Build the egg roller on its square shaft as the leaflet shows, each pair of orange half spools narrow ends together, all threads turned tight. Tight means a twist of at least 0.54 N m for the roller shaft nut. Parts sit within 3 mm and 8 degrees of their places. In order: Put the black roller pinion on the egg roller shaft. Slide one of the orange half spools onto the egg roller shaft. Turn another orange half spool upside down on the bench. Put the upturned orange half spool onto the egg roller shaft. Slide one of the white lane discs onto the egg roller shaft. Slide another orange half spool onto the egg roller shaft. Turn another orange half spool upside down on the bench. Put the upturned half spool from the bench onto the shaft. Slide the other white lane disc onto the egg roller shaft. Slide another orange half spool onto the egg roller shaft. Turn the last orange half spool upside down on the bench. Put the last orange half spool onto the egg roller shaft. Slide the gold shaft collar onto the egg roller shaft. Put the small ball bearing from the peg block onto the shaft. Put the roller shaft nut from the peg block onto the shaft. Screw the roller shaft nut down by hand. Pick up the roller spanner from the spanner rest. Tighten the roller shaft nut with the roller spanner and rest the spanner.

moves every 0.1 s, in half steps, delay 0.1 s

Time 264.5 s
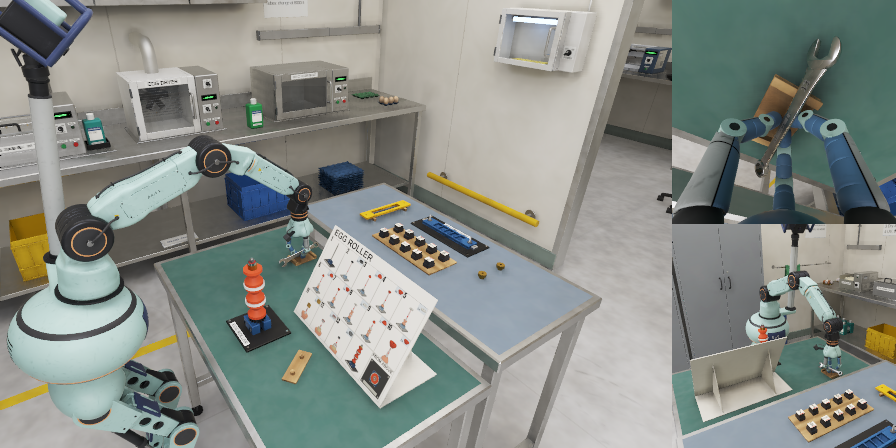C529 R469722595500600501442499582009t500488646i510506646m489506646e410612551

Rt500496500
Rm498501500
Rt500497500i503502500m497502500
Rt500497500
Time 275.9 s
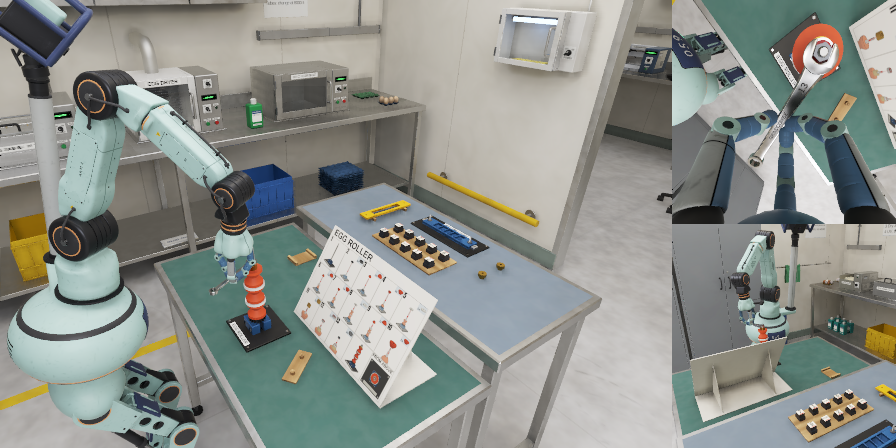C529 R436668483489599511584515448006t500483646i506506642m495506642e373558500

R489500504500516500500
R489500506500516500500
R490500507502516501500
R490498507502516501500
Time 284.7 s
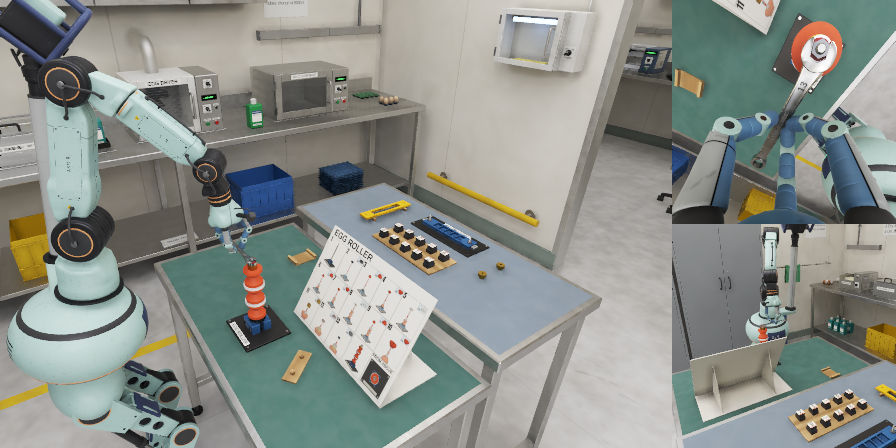C529 R430667517514599507419515444006t500484646i506507643m495507642e352552507

R493500492501484498500
R494500495500490500500
Rt500522488i483487486m517486486
hold
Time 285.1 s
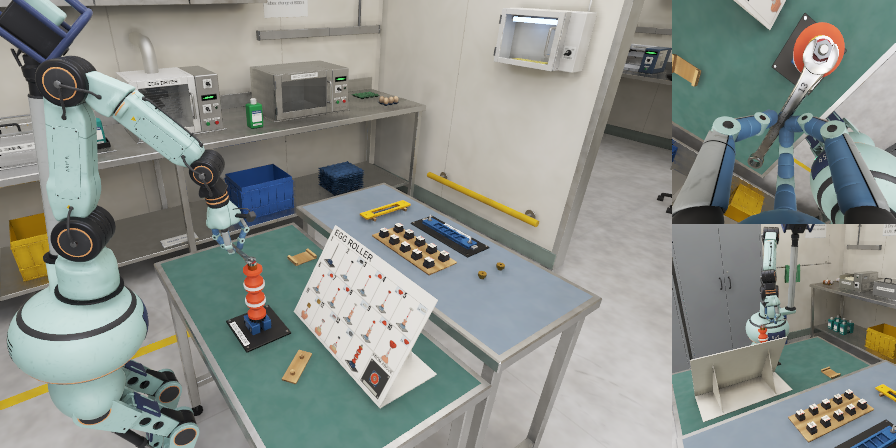C529 R429667516513599508423516438006t500483646i505507643m495507642e351552507

hold
hold
R497498503
R491498505m517487486
R490500507
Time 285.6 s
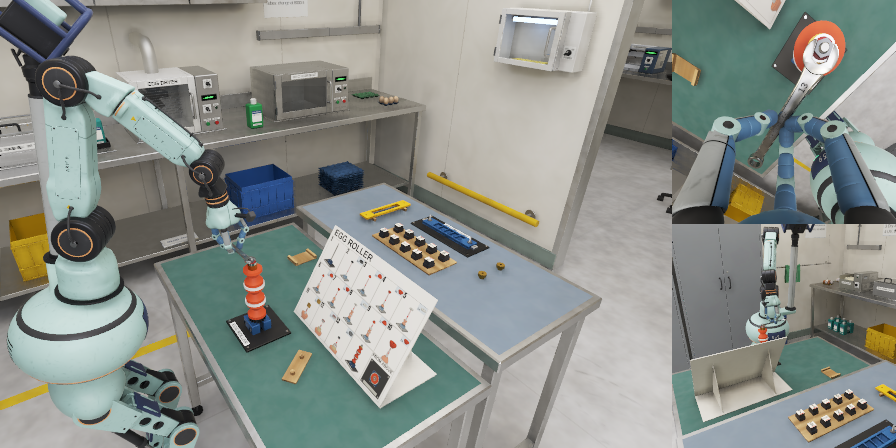C529 R428667516513599508423516438006t500483646i505506642m495507642e350552507

R490500507i484487487
R490500507
R491500505
hold
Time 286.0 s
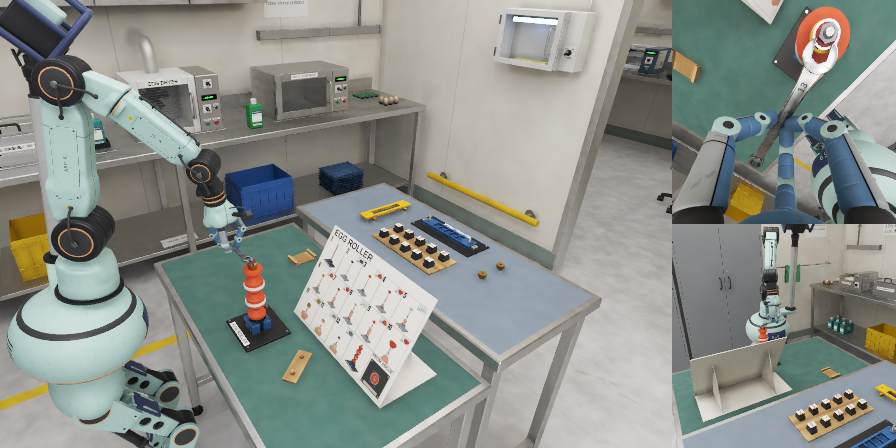C529 R426667518514599508423516438006t500483646i506506643m495507642e349552507

Rt500521488
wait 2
R488492508t500522488
R474486519498494499500i483487486
R474486537496472498500
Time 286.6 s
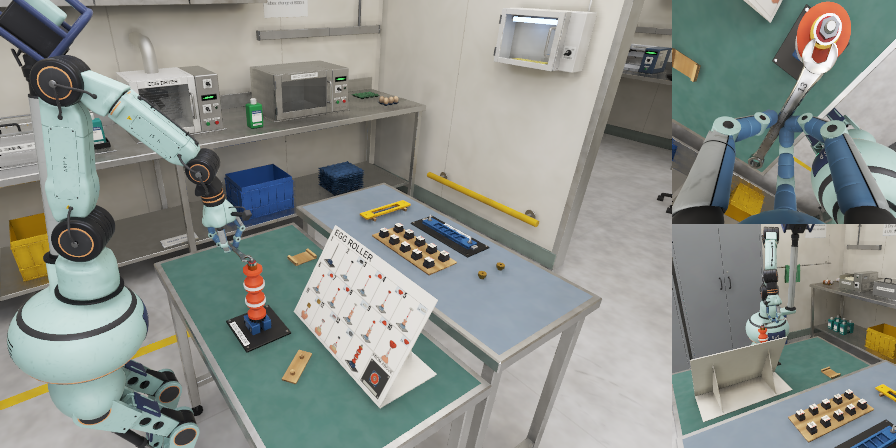C529 R424666519513599508423516438006t500483646i506506643m495507642e345552506

R488490550494446499500
R510506551490426498500
R526522549490416498500
R533530548490410498500i484487487
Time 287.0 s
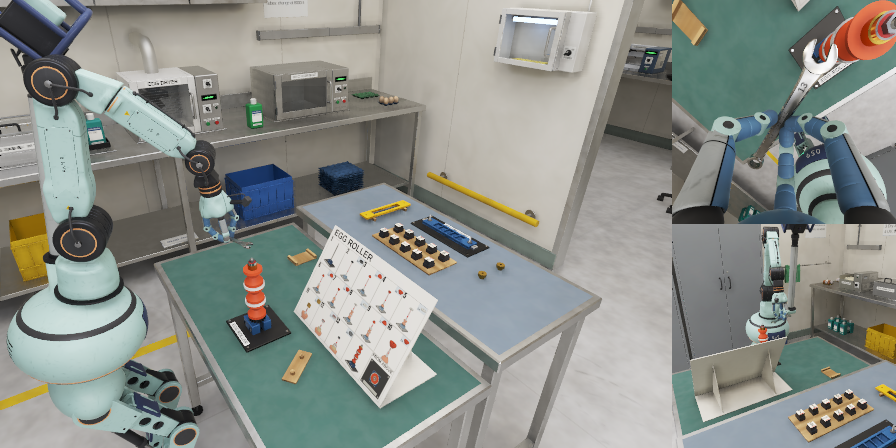C529 R423666529512599508457512410006t500483646i505506642m495507642e350552507

R535532549490408498500
R533530548491410496500
R533530548491410496500
R535532549493408497500
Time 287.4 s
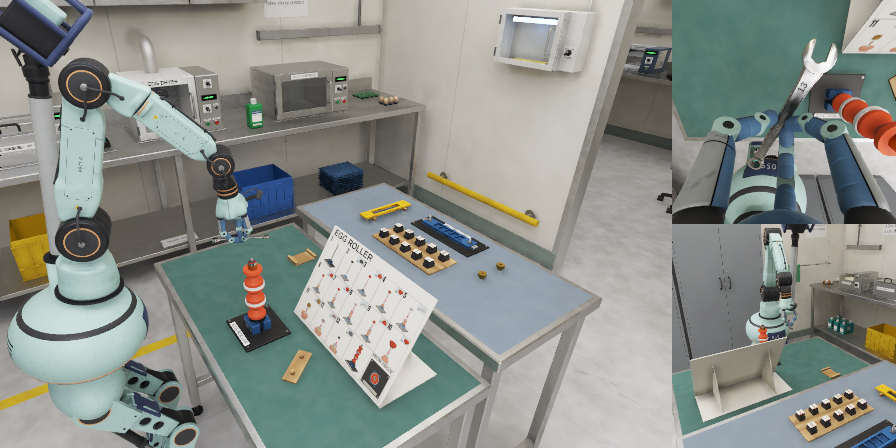C529 R430673539508599507523505403006t500483646i506506643m495507642e364555512

R535532549493408497500
R535532549494408495500
R535530549494410495500
R535532549495410496500
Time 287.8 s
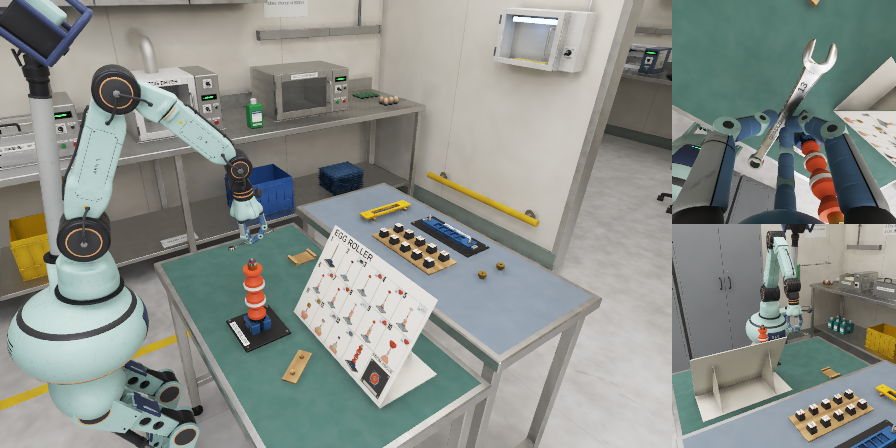C529 R438680550506600506580499440006t500483646i506506643m495507642e376561519

R535532549495410497500t500521488
R535532549495408497500
R534532551495408496500
R534532551495410496500t500522488
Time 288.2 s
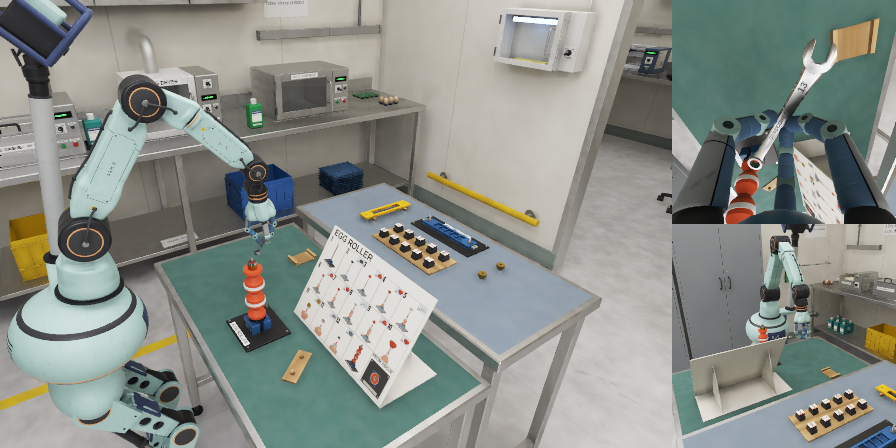C529 R445687560503600505600496504006t500483646i506506643m495507642e386568527

R536532552495408496500i483487486
R536532552495408497500
R535532549495410497500
R535534549497410497500
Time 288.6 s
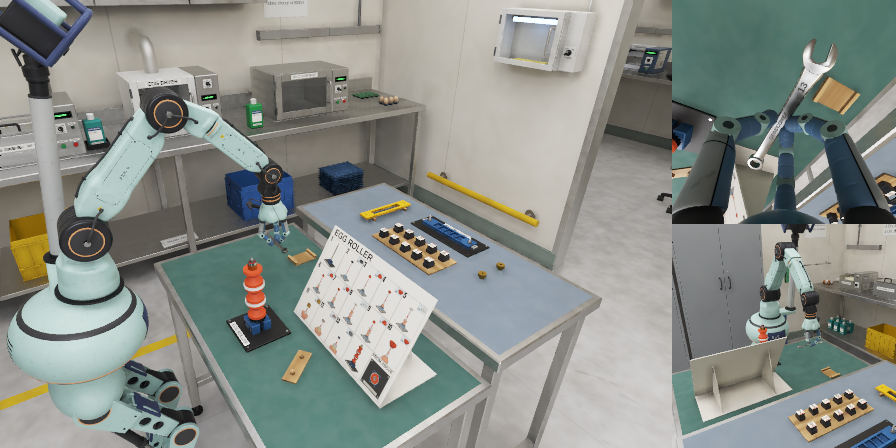C529 R453694571502600503574496567006t500483646i505506642m495507642e395578535

R534534551496410498500
R536532552496410498500i484487487
R536534552496408498500
R536534552496408498500
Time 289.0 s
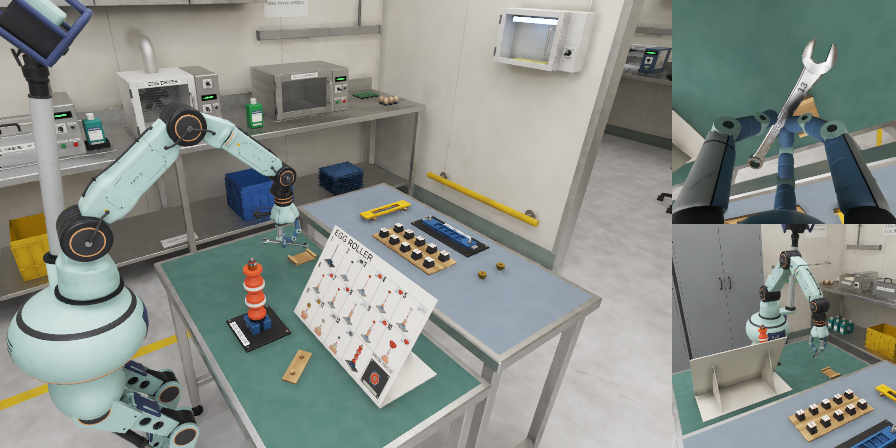C529 R460702583500600502515498599006t500483646i506506643m495507642e402590542

R536536552496412498500
R535550549498416499500
R528564539498428499500
R518566524498454499500
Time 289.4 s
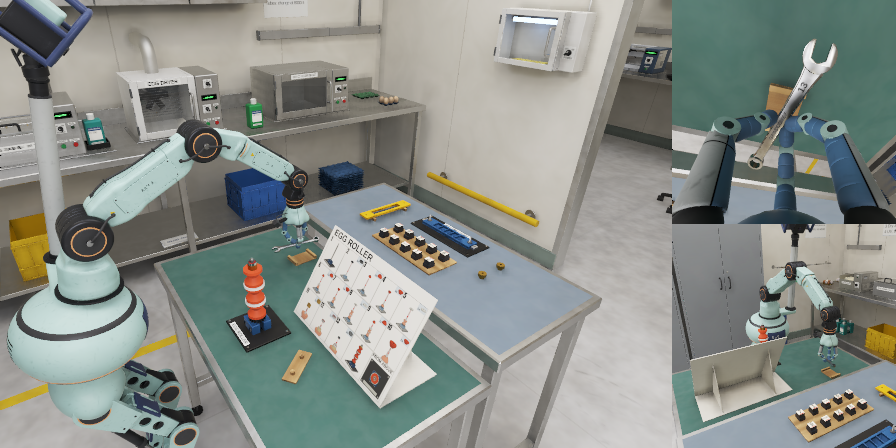C529 R468712593499600500454500589006t500483646i506506643m495507642e408606550

R507556510501482498500
R502536501t500521488
R500522500
hold
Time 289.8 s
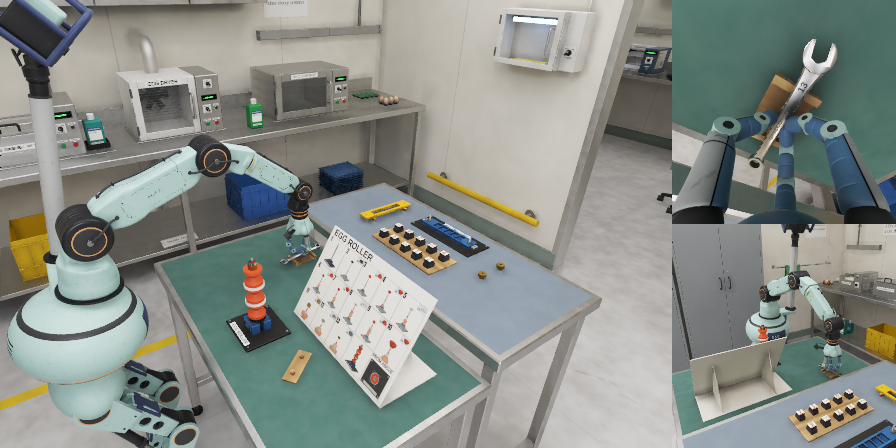C529 R469722595500600500441500581006t500483646i506506642m495507642e410613552

R500502500t500522488
Ri483487486
hold
Rt500517491i487490490m513490490
Rt500506497i495496497m505496497
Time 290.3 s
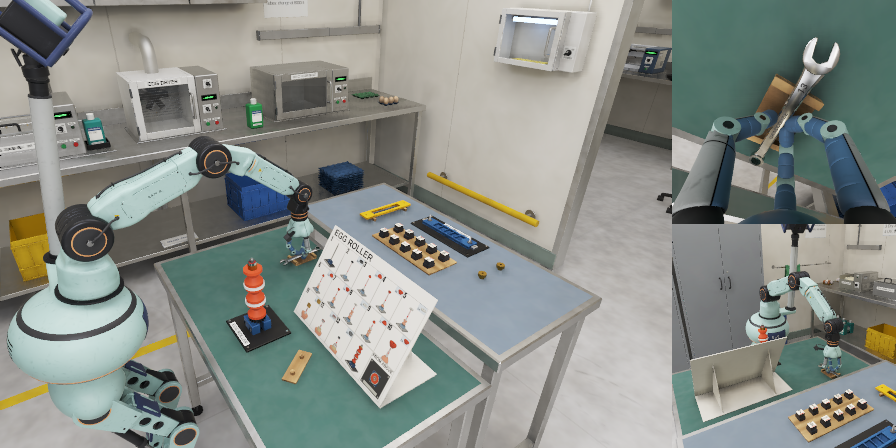C529 R469723595500600500442500581006t500483646i505506642m495507642e410613552

Rt500499500i501500500m499500500
Rt500497500i503501500m498501500
Rt500497500i503501500m497501500
Ri502501500
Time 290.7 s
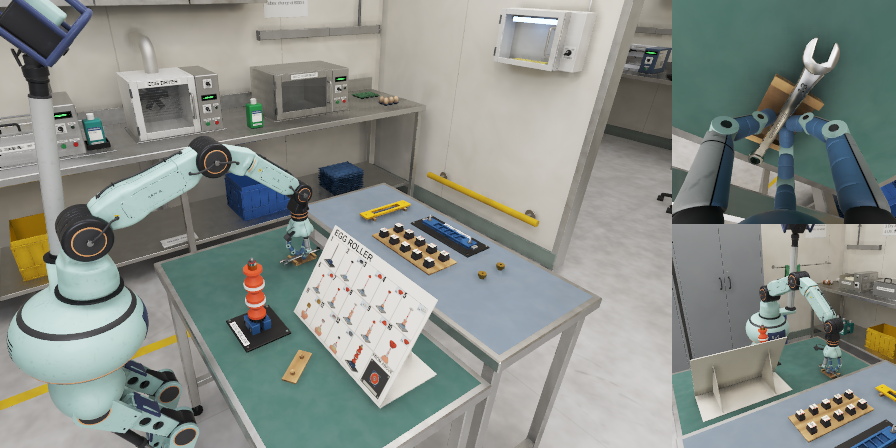C529 R469723595500600500442500581012t500480647i508508643m493508643e410613552

Rm499501500
Rt500501500
Ri502501501m497501501
Ri505501502m494501502
R500496500i506501502m494501502
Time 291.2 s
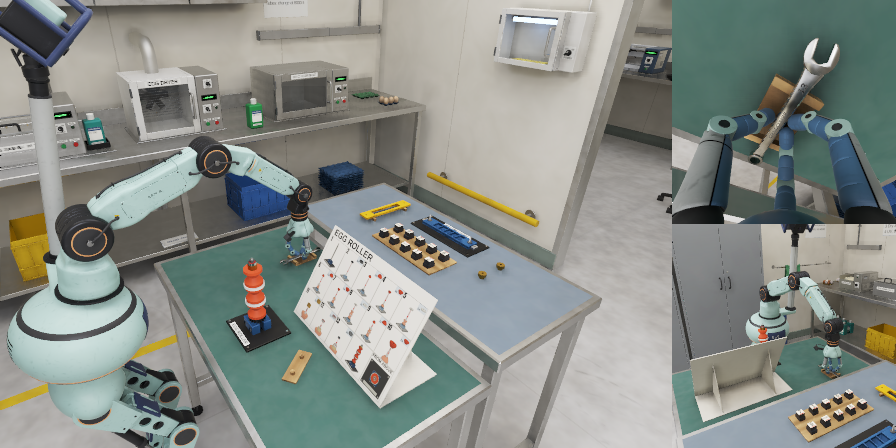C529 R469723595500600500442500581016t500480647i511509644m489509644e410613551

R500482500
R498466499t500495500i507503501m493503501
R492442494504506495500t500483500i517509501m483509501
R485418489510514487500t500481500i518510501m482510501
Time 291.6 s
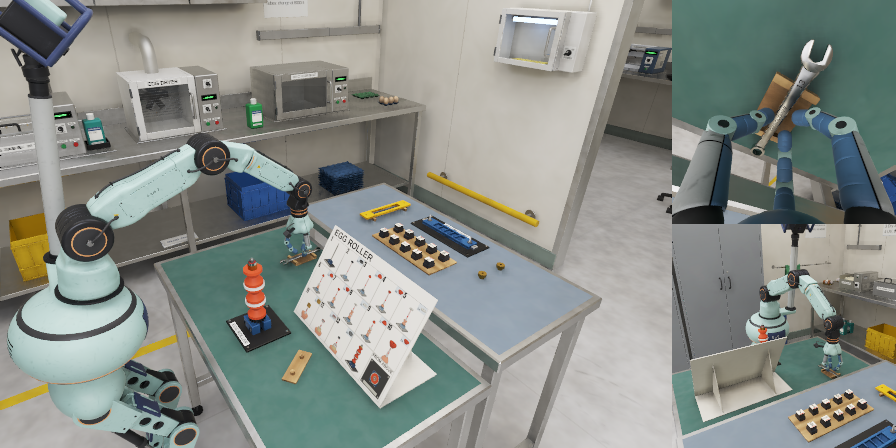C529 R469716595501600501443500582033t500473647i520512646m480513646e408606550

R473412481519524478500m486507501
R463420474528532473500i507504501
R461426471533536471500
R459424470538536471500m498501500
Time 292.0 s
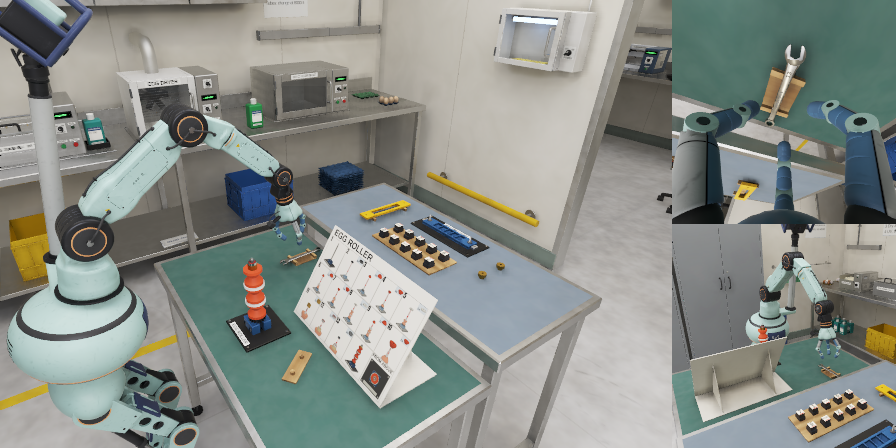C529 R463697590523596518462492592062t500460647i534520647m467519647e395581540

R457426469539534474500i501500500
R459426470540534475500
R461428471543534478500
R460430473545530479500
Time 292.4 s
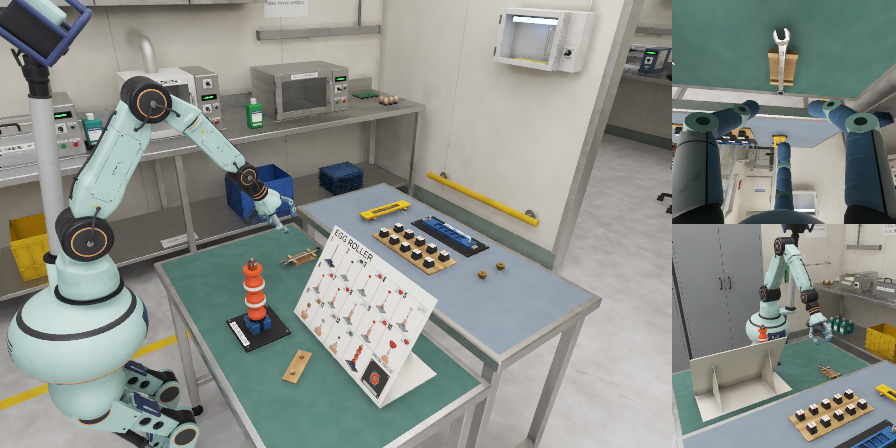C529 R454681584547580536483469593064t500460647i534520647m465520647e379565527

R462430473547526480500
R465438475542522484500
R475456482532516488500
R485472491521510492500
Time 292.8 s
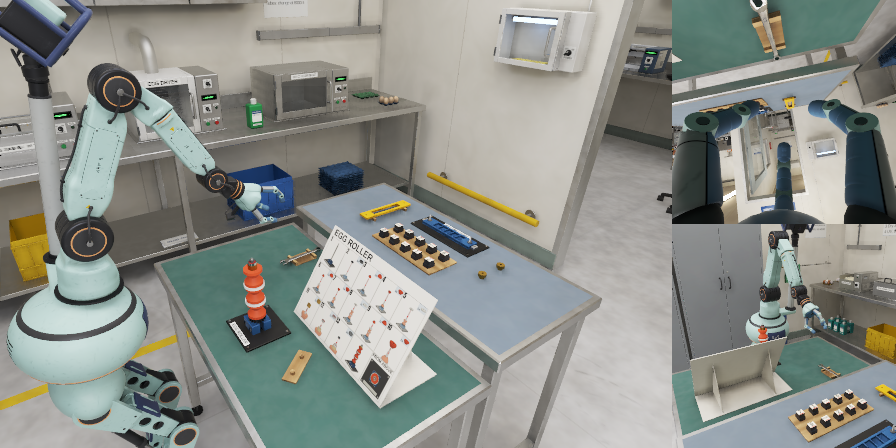C529 R448667579564561548493443582064t500460647i534520647m465520647e367558519

R495486497
hold
hold
R500502500
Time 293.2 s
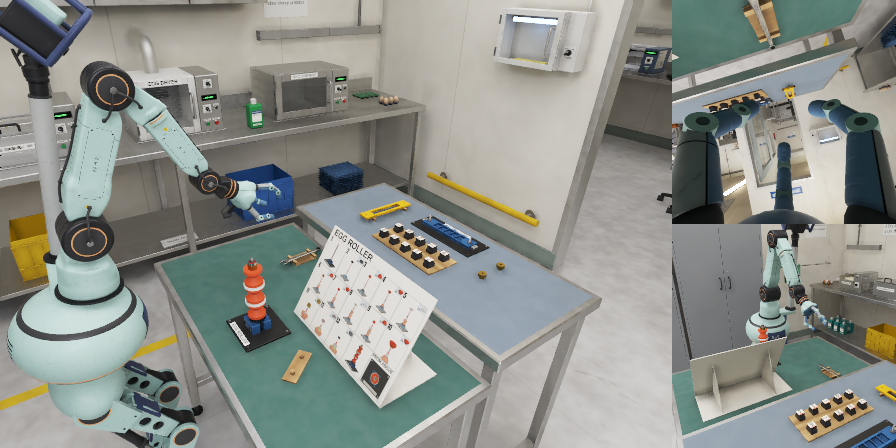C529 R447665579565558549494440580064t500460647i534520647m465520647e366557518

hold
hold
hold
hold
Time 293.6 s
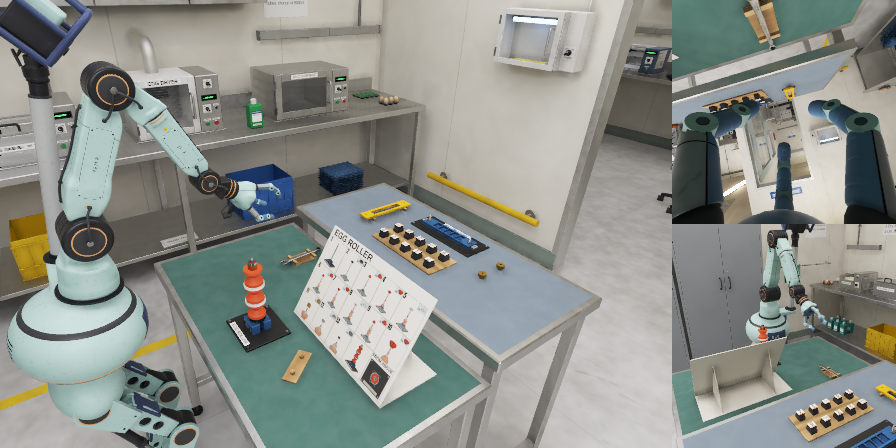C529 R447665579565558549493440580064t500460647i534520647m465520647e366557518

hold
hold
hold
hold
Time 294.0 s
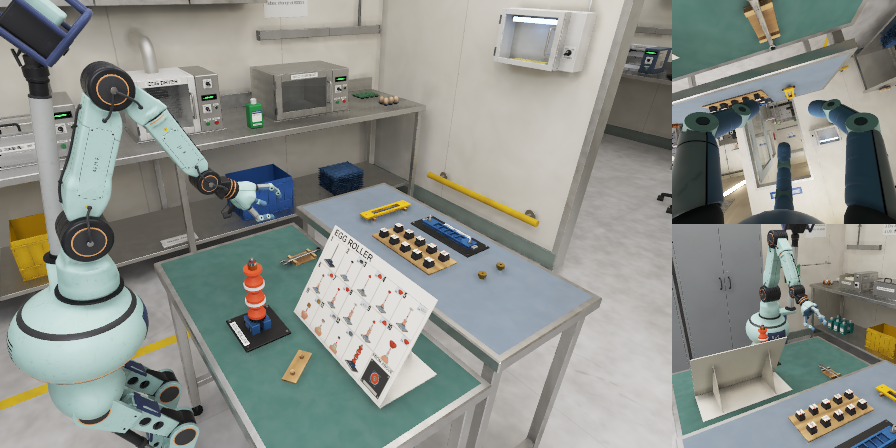C529 R447665579565558549493440580064t500460647i534520647m465520647e366557518

done
